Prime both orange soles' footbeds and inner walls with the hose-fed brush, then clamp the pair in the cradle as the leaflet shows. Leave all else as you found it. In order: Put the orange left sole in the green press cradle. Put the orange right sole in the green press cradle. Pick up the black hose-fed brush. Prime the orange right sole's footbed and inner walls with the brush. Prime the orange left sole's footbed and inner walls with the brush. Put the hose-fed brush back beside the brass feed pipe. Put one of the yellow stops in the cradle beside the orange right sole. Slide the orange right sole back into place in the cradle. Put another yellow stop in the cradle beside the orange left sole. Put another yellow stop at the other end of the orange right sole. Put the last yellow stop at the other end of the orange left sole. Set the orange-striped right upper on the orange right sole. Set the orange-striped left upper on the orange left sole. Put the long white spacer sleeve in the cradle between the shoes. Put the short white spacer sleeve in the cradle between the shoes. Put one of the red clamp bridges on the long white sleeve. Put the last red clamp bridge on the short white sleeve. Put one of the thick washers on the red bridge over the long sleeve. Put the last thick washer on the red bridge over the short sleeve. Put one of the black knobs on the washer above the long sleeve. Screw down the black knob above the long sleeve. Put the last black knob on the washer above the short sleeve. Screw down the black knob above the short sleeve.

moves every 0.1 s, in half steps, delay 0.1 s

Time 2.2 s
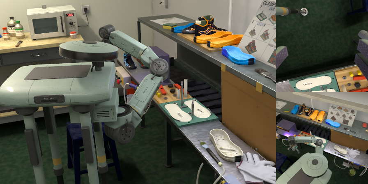C522 R453656690500600500500500600120e519636645

hold
R500496500
R500488500e500488500
R500476500e500474500
R500464500e500462500
R500454500e498456501
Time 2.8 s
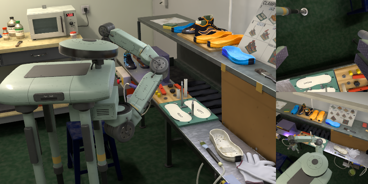C522 R453651690500600500500500600120e519632644

R500444500e496452500
R500448500e496454500
R500458500e500458500
R500464500e503460501
R500456500e500456500
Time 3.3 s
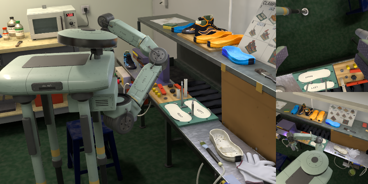C522 R453638690500600500500500600120e518620645

R500456500e500456500
R500456500e500456500
R500458500e500456500
R500460500e500458500
R500458500e500458500
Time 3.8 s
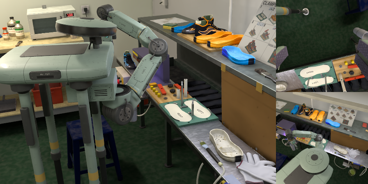C522 R453627690500600500500500600120e518609644

R500460500e500460500
R500460500e500460500
R500460500e500458500
R500458500e500458500
R500462500e502460499
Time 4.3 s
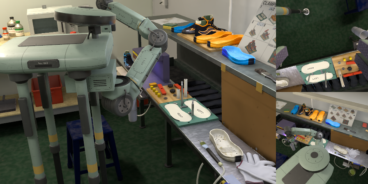C522 R453617690500600500500500600120e518600644

R500468500e504462500
R500480500e505474502
hold
hold
hold
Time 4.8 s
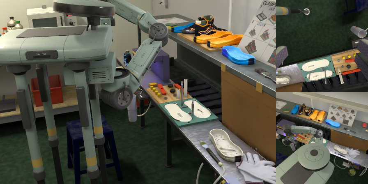C522 R453612690500600500500500600120e519592645

hold
hold
hold
B500503501
B499508502
B499515503
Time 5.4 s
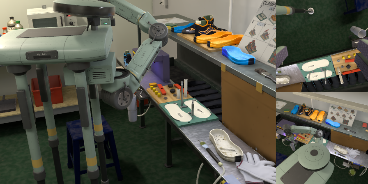C522 R453611690500600500500500600120e519592645

B499520504
B499526506
B498530507
B497535508
B497537508
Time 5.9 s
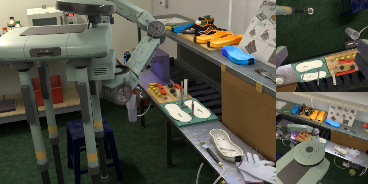C522 R450612706500600500498500600120e517592662

B497540509
B497541510
B497543510
B497545510
B497544510
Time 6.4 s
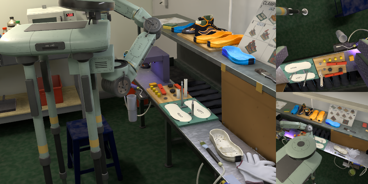C522 R445611727500600500495500600120e513592683

B497542510
B497540509
B497537508
B498534508
B498531507
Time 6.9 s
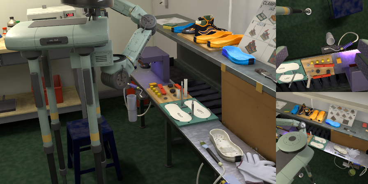C522 R438612749500600500491500600120e509592708

B498526506
B498521505
B499515504
B500510502
hold
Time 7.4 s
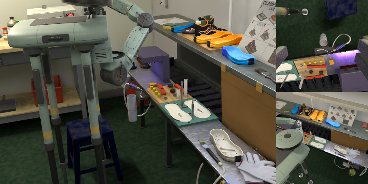C522 R435612762500600500489500599120e505592724

hold
hold
hold
hold
R510500498502506499500
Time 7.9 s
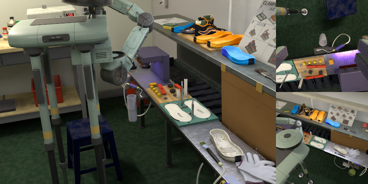C522 R435612762500600500489500599120e505592724

R522500496504514499500
R536498493504522499500
R547498493506528498500e532500471
R555498492507534497500e536502465
R559500491507536495497e537500461
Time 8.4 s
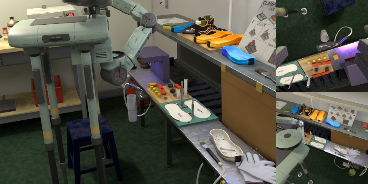C522 R443611760502600504507496600120e510592719

R558498489507538495500e533498458
R558498489507538495496e533498456
R560498490509538496500e532498454
R562498489509538496500e531498452
R563498487507538497500
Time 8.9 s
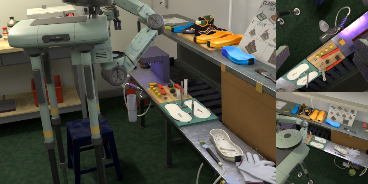C522 R460611757508599511543487589116e521592705

R565498486507536495497
R569498485509538496500
R572498481509538496500
R573498479509536496500
R573498479509536496497
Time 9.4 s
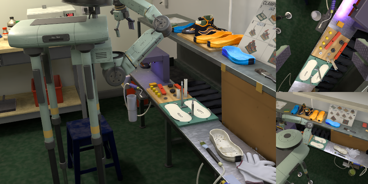C522 R476610753514598514568480571113e527592693

R575498478510538498500
R575498478510536498500e522512445
R575498478512536498500e520514445
R575496478511538496497e516512445
R578498479509538496500
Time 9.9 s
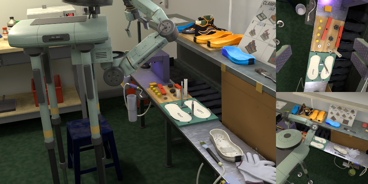C522 R496610748521596519587473542109e533595677

R584498479510538498500
R587500482511536500500
R588500484513536500497
R589500488513538500500
R593502491513536500500e507518463
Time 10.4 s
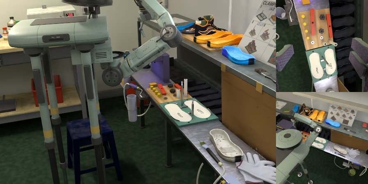C522 R518610743528594520595470508104e536598663

R595502492513536500500e507520467
R595502490513536500497e506516470
R595502490513538500500e503512473
R596502494513538501500
R597502498515536501500
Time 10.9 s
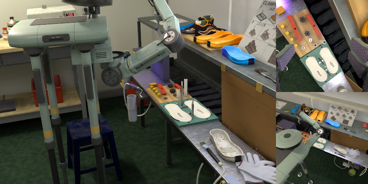C522 R543610741533592520592472473101e538603655

R598500499515536501496
R596498500515536501500
R598496504515536501497
R597496508515536501500e506506517
R596496511516534503500
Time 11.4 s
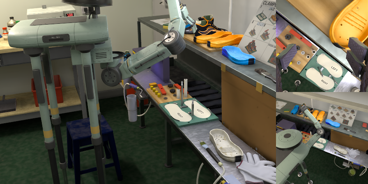C522 R571610741538590520577481438095e539605654

R596498511516534503500
R598496510516536503497
R597496513515536501500
R594496512515534501500
R583496510515530501500
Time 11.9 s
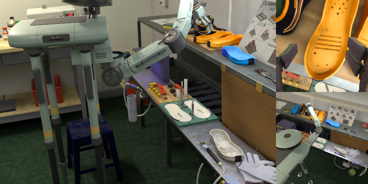C522 R597609743541589520554493416092e540605663

R569496508513524500500
R550496509508518499500
R533498507504512500500
R515498505504506499500
hold
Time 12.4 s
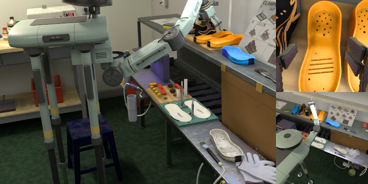C522 R609609744543588519541500409092e540604670

hold
R509512501500500500497
R518526502
R518542504
R512550504
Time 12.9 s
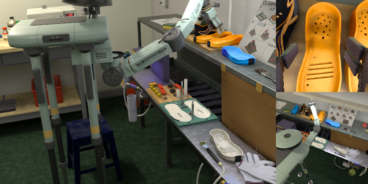C522 R611613745544588520540500409089e541607669

R507544502
R504532500
R500516500
R500506500
hold
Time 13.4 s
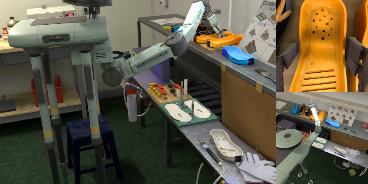C522 R612621745544588520540500409089e543610667

R500500500500500500473
hold
hold
hold
hold
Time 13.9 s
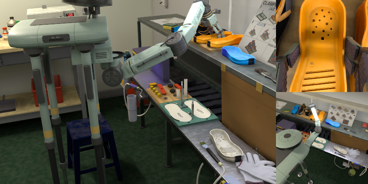C522 R612620745544588519540500408077e543610666

hold
hold
hold
hold
hold
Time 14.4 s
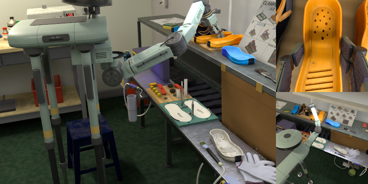C522 R612620745544588520540500409065e543610666

hold
R500504500500500500496
hold
hold
hold
hold
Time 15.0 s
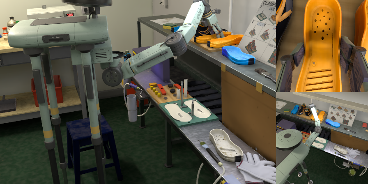C522 R612620745544587520540500409063e543610666

R500482500
R490464497e494486513
R456460486500496500496
R421472476500492500508
R399484465500490500500
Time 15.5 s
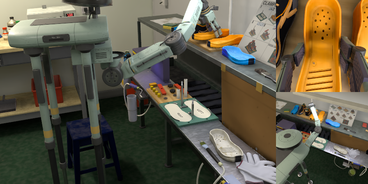C522 R606615743544588520542500409063e542609666

R392490464500490500500
R390494462499488503500
R388496459498484505500e491510437
R393500453498478505500e494520438
R399506448498472505500e490524433
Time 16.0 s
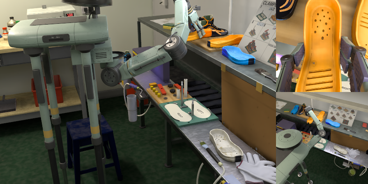C522 R576613732541588526554500416064e539610643

R408510443496466508500e476512424
R415514440495462510500e474514424
R426518440497460510500e469514424
R441522445496460508500e472522431
R458526450498460505500e470522437
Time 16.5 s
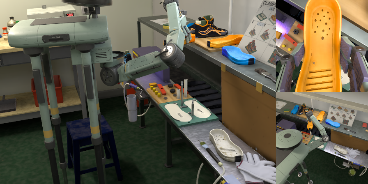C522 R555617717526590535578501438064e532615623

R470528456499460503500e474528443
R487534460499458498500e473530444
R500538466500460496500e481540454
R511542468502460493500e492554467
R519540471504462492500
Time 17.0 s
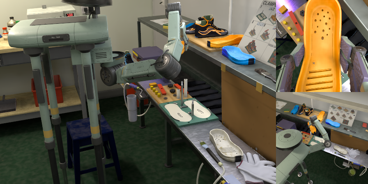C522 R552625708515590541594499467064e527622612

R524542472503462490500
R522542474503462490500
R522542474503462490500e487544477
R524546472503462490500e482540475
R530554467503462490500e486554480
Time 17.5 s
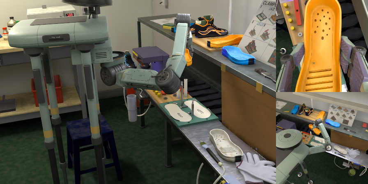C522 R559637700506587549599491505064e525640606

R536568465500464489500
R543584460498468490500
R544592462497472493500e481544484
R539594468497480497500e478536482
R533588475497488499500e483540489
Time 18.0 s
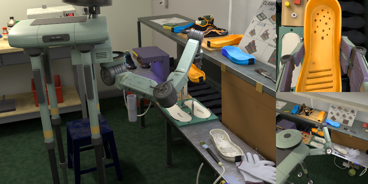C522 R568657692499587549594485530064e523653603

R524568485e490538497
R515546490499498498500e493522498
R507522495499498498500
hold
hold
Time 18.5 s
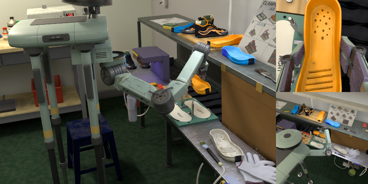C522 R573670689497587549593484534064e520661601

hold
hold
R500520500498500501500
R500544500499502503500
R501574502499502503500
R501596502498502505500
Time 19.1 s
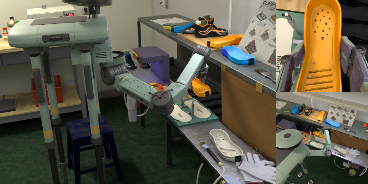C522 R573678689496587548593485534064e519665601

R501602502496502508500
R501592502495502510500
R500576500496502512500
R502560499496500512500
R503542501495500510500
